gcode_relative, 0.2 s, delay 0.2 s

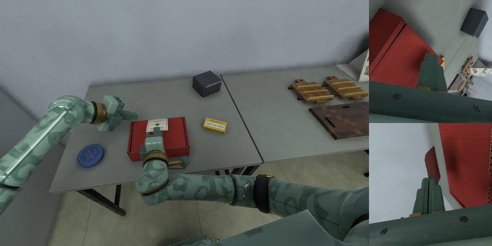R 490 -14 891, 95 -14 -26, -26 5 -96, 0. L 585 59 890, 33 -67 -66, 30 -59 75, 0. Base. Head -15 51. Camera 154 -20 1331, 61 -17 -77, -27 -96 0

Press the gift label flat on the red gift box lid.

T1 G91 G1 X0.5 Y0.0 Z-3.9
T2 G91 G1 X-1.0 Y-6.0 Z-2.7 A-0.1 B-0.2 C0.0 S0.0
